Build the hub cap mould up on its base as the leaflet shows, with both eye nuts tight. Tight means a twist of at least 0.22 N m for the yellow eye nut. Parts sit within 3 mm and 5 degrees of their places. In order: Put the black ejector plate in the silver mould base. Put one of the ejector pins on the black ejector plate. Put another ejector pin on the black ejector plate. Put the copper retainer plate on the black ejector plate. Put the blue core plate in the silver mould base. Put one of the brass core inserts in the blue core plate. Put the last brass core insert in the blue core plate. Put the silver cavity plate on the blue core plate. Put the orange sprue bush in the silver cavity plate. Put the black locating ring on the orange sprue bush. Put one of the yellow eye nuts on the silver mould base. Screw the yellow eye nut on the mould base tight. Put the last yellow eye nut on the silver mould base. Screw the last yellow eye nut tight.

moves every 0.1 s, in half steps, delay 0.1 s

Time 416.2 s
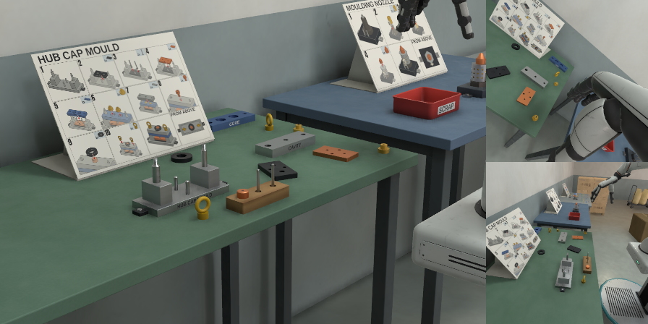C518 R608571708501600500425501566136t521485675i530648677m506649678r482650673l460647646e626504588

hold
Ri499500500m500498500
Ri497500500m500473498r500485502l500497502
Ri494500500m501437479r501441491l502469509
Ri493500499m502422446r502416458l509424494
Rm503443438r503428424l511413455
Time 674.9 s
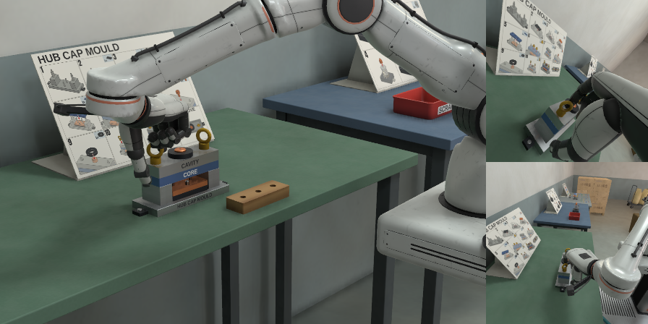C518 R456621624509593536523463590050t522518677i522618677m509562605r486557594l470556585e543540591

R503496482i500492500
R503496482i500490500
R501496483i500488500
R499496482i500485500
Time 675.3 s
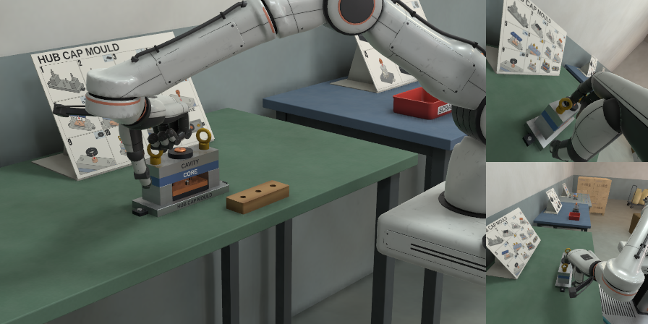C518 R456621622509593536523463590052t522518677i522622678m509562605r486557594l470556585e543540590

R498496480i500483500
R495494481i500480500
R492494478i501476500
R490494477i502473499
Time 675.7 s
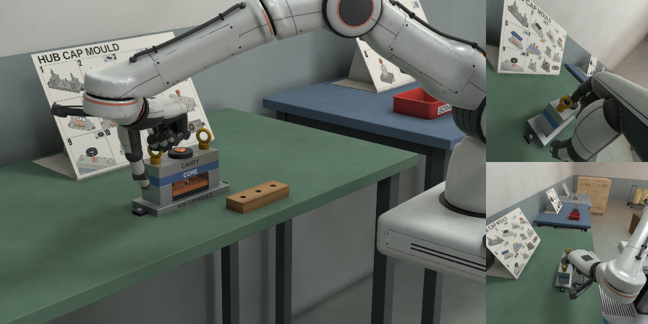C518 R455621620510593535524463590054t522518677i520626678m509562605r486557594l470556585e542542589

R489496479i503470499
Ri504466498
R492494481i505463498
R501498498500500500500i506460497
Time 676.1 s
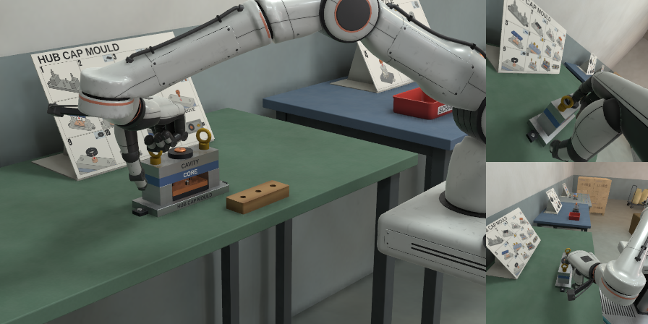C518 R454621620509593535525464590056t522518677i518629677m509562605r486557594l470556585e541543589

Ri506458497
Ri506461496
Ri506462495
Ri506461495
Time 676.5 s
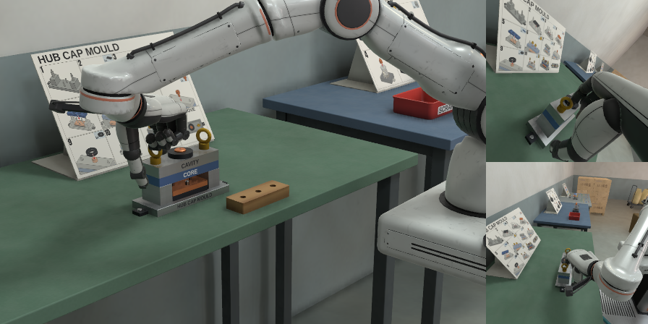C518 R455621621509594534527465590051t522518677i519620677m509562605r486557594l470556585e542542590

hold
R497500485502494497500i505460494
R502500491505488496500
R507498498505486496500i505461494
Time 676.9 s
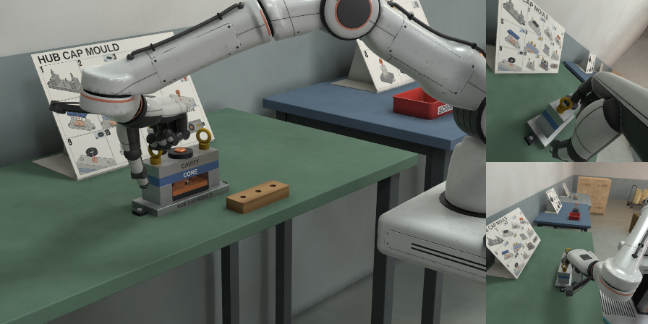C518 R455621622510593534527464590050t522519677i521618678m509562605r486557594l470556585e542542590

R507494498
R504486495
R502474491501496498500i504471494
R501456488i503474495
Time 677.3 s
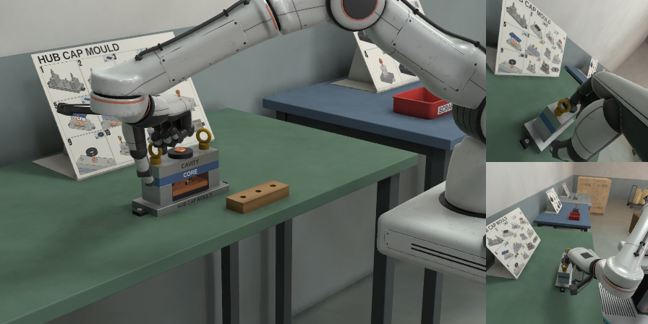C518 R457620624509593537522462590045t522519677i523608678m509562605r486557594l470556585e544539591

R507432485i502477495
R512414484i502479496
R521410489i499503501
R526410500i497524504
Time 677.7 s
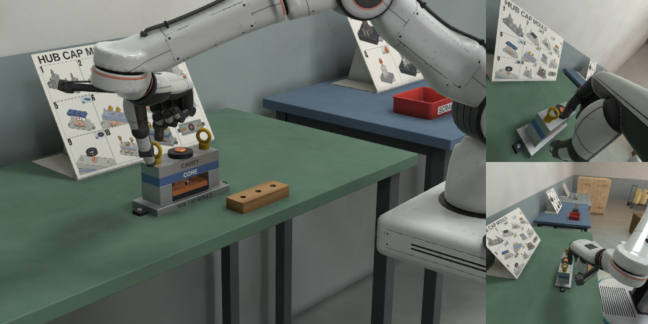C518 R459608621509593537521462590033t522519677i525585674m509562605r486557594l470556585e549534590

R524420498i497527504
R518440499i498519502
R513460500
R509478502
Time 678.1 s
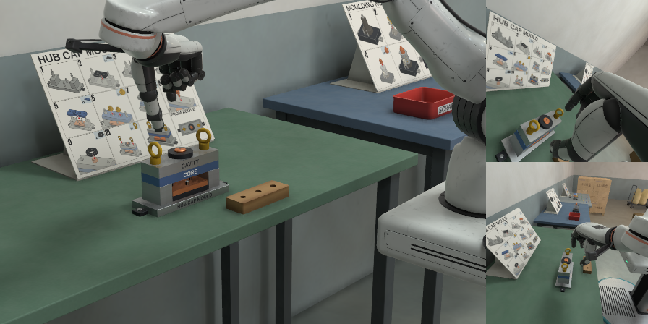C518 R463591621508593537520462590047t522519677i522612678m509562605r486557594l470556585e555527591

R504488501
hold
hold
hold
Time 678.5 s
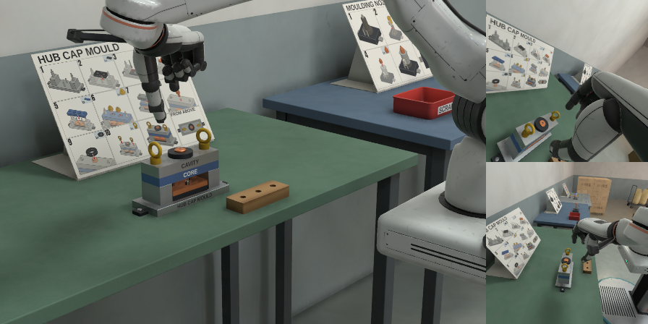C518 R464588621509592537520462590048t522518677i522614678m509562605r486557594l470556585e556526592

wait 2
R505498504
hold
R504498501
hold
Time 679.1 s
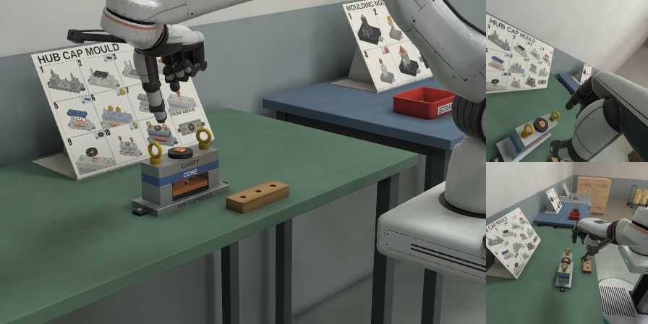C518 R464588621509592537520462590048t522518677i522614678m509562605r486557594l470556585e556526592

hold
hold
hold
hold
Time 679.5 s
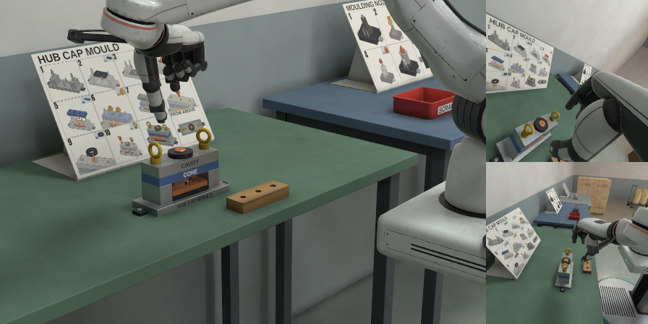C518 R464588621509592537520462590048t522518677i522614678m509562605r486557594l470556585e556526592

hold
hold
hold
hold
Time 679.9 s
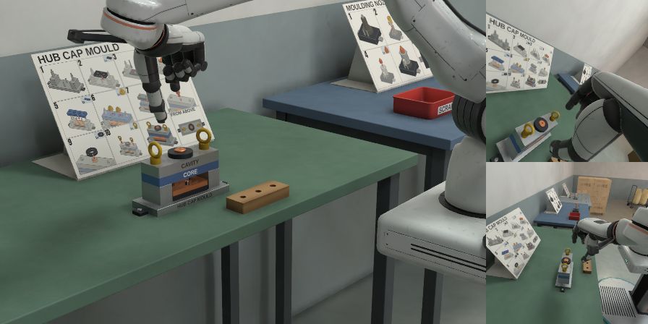C518 R464588621509592537520462590048t522518677i522614678m509562605r486557594l470556585e556526592

done
